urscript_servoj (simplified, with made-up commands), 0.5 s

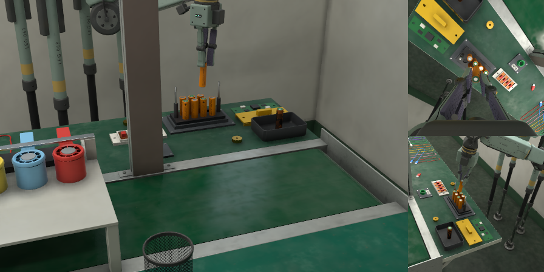R joints -52 105 71 100 69 100 109, 705 -26 185, 4 -10 -99, 31 -95 10, 16. Torso joints 547. Camera 1672 -971 633, -64 63 -45, 70 72 1
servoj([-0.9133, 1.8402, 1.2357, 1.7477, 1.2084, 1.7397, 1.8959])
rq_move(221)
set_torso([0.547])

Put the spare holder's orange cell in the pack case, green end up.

servoj([-1.0249, 1.7441, 1.3078, 1.8640, 1.2869, 1.6632, 1.9004])
rq_move(235)
